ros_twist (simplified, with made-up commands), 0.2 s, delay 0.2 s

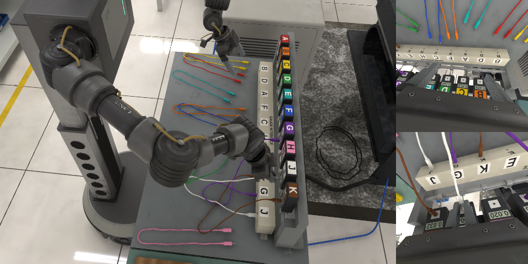R 661 -302 178, 49 0 -87, -1 100 -1, 11. L 527 177 226, 53 -14 -84, 25 97 0, 110. Base. Camera 473 -879 1178, -6 59 -81, 99 11 1

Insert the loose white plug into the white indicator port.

right_twist: {linear: {x: 0.038, y: -0.001, z: 0.000}, angular: {x: 0.00, y: 0.00, z: 0.00}}
right_gripper: {position: 0.000}
left_twist: {linear: {x: 0.000, y: 0.000, z: 0.000}, angular: {x: 0.00, y: 0.00, z: 0.00}}
left_gripper: {position: 0.110}
cmd_vel: {linear: {x: 0.000, y: 0.000}, angular: {z: 0.00}}
